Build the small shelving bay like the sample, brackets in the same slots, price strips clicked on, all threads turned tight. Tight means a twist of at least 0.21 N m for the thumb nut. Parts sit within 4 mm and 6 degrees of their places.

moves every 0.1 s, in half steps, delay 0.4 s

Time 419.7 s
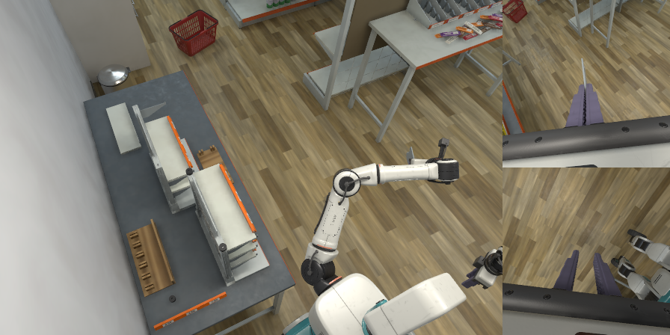C557 R697841344500600500433500426030e683774269 L649786440504578562600500494002e575752399

B509500514
B513500519
B516500525
R501500503 L499502502 B520501530
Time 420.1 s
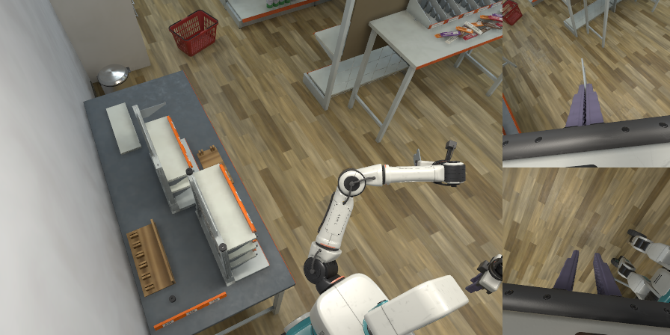C557 R699840340500600500431500428030e683774267 L655786438506578562600500490002e578752399

L497500501 B523501535
B526501540
R499502502 B529501546
B533501550
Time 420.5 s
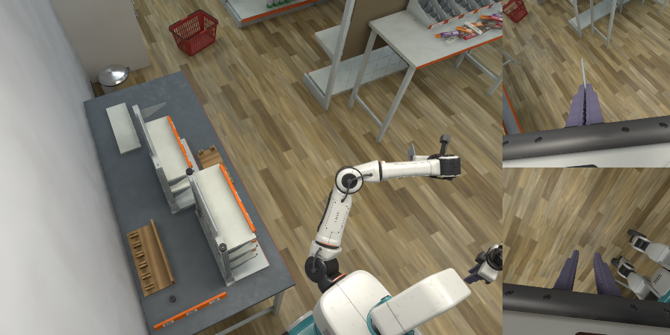C557 R701840349500600499435500424030e689774276 L650786445503578562600500496002e576752402

B536502554
L499502502 B538502559
B541502563
B543503566
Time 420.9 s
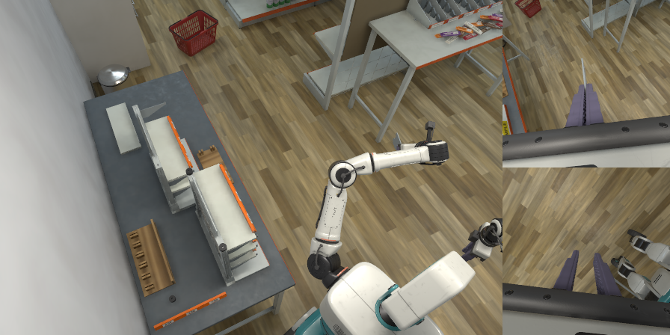C557 R701840371500600499445500417030e698774296 L639786459495578562600500508002e571752408

B545503569
R499500502 L499500502 B547503573
B549503576
B551504578
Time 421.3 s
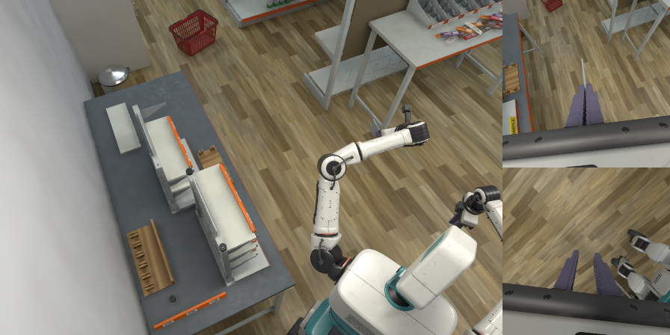C557 R697840402500600499461500408030e708774328 L621786478484578560597500526002e562752415

B552504579
B553504581
L498500499500498500500 B553504583
B554504584
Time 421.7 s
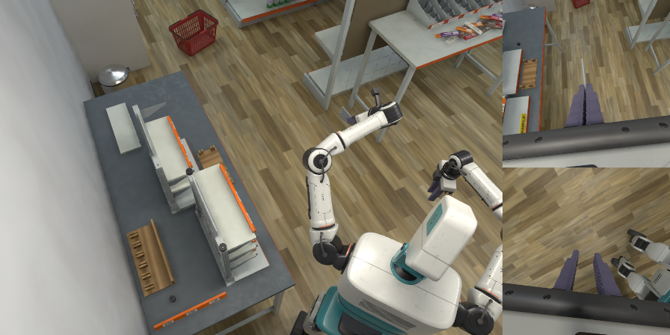C557 R685840439500600499482499402030e712774369 L594786495472578555589500546002e551752421

B555504584
B555505584
B555505584
B554504584
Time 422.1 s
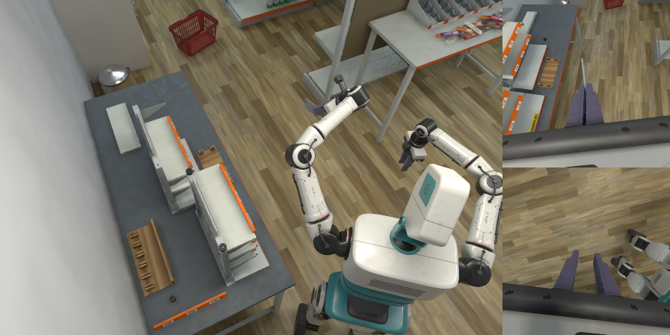C557 R662840475500600499507499400030e705774414 L560786508459578546574500567002e536752425

B553504583
B552504581
B552504579
B551503577
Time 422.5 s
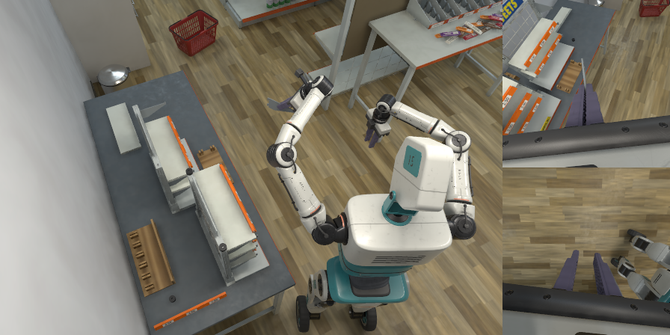C557 R629841507501600499532499405030e687774459 L522786511448578534554500584002e520752426

B549503575
B547503573
B545503569
B542503566
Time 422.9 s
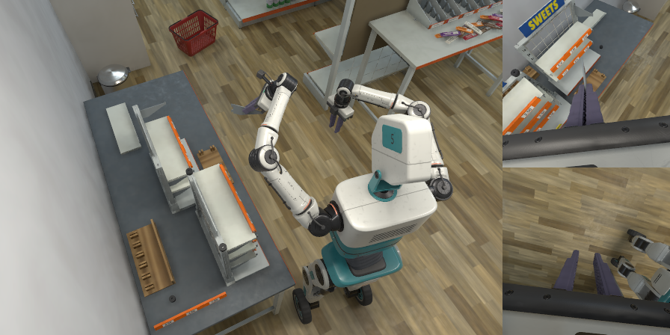C557 R591840527501600500555499416030e658774495 L486786505441578520531499595002e506752422

B540503562
L500498500 B538502558
B535501554
L502500501 B532501549
